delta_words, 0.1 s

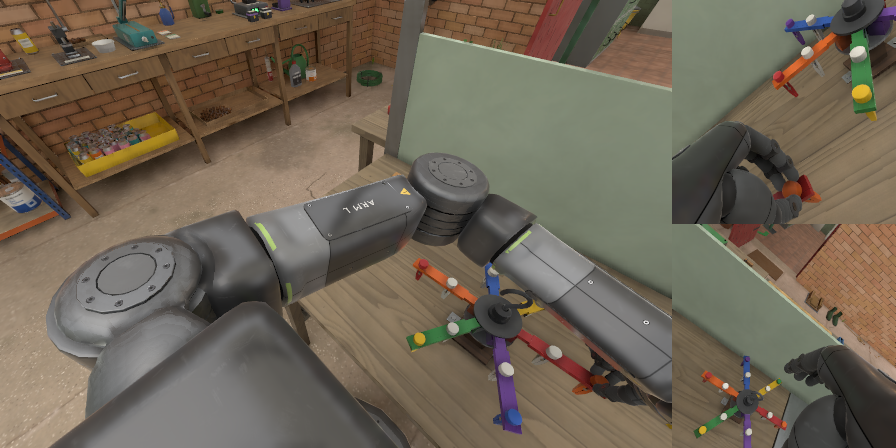R 493 79 12, 0 100 0, 71 0 71, 96, tips 15 -12 123, 21 106 124, 4 106 125, -13 107 122, -28 104 102. L 392 466 90, -3 100 1, -68 -2 -73, 10, tips 15 -34 124, 24 -59 125, 6 -59 126, -10 -40 63, -21 -39 57. Base. Head 45 48. Camera 589, -1 75 66, 100 2 0

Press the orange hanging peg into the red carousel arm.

R right 0 L right 0 close 10t501485495i499507497m500508497r500500497l501499498 B500500500 E499500
